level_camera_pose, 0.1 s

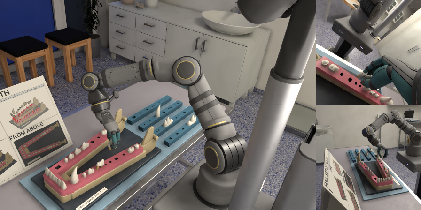R -113 646 752, 1 100 0, 55 -1 -83, 11, tips 12 27 104, 20 51 105, 6 50 106. Base. Camera 1608, 4 54 84, 100 -7 0
R472662438501600500555499417011t500500500i500500500m500500500 B500500500

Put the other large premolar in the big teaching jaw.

R468670433500600500568500427000t500506498i500498499m500497499
